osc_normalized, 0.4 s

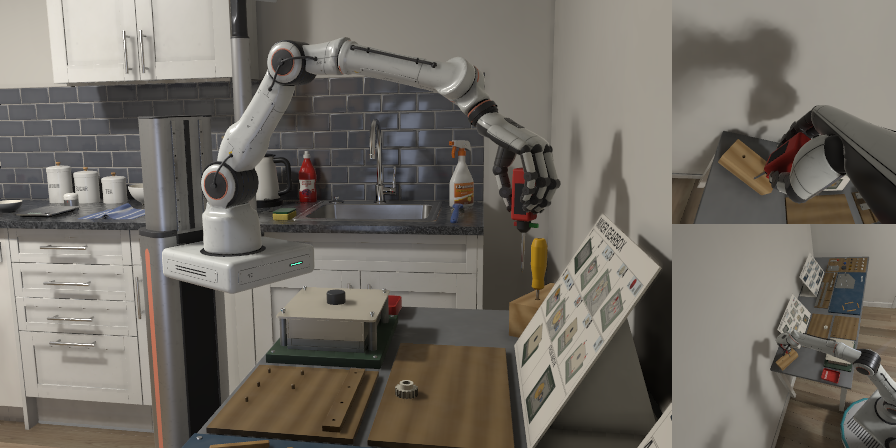R 791 192 261, 4 -2 -100, 99 11 4, 35, tips 22 39 176, 30 96 178, 5 95 179, -17 88 173, -39 91 155. Base. Camera 1460 -1108 471, -67 72 -17, 74 68 -2

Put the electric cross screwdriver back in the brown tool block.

[0.261, 0.323, -0.113, 0.000, 0.002, -0.084, 0.70, 0.000, 0.000, 0.000, 0.000, 0.000, 0.000, 0.000, 0.000, 0.000, 0.000, 0.000, 0.000, 0.000, 0.000, 0.000, 0.000, 0.000, 0.000]
